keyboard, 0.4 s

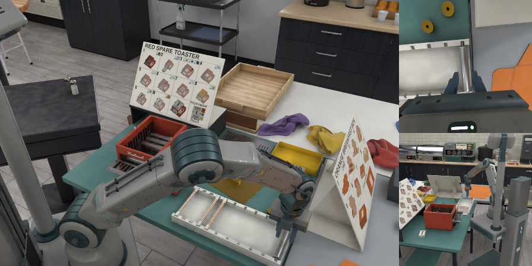R 267 851 651, 0 100 0, 87 0 -49, 32. Base. Camera 913, 0 58 82, 100 0 0

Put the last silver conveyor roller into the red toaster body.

> f18
